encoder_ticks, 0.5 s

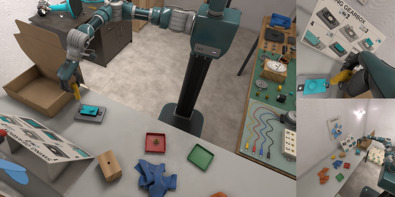R joints 112 82 -112 86 -100 57 -155, 549 -510 997, -2 3 -100, 96 -28 -3, 22, tips 15 27 124, 24 63 125, 7 64 125, -10 43 56, -22 42 51. Torso joints 673. Base. Camera 1000 -4 1645, -62 -20 -76, -36 93 5
3327,2976,777,3030,912,2699,279,22,15,27,124,24,63,125,7,64,125,-10,43,56,-22,42,51,673,0,0,2048

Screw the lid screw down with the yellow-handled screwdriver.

3322,2982,778,3035,916,2689,269,7,17,48,118,22,52,121,6,55,122,-11,42,56,-21,41,52,673,0,0,2048
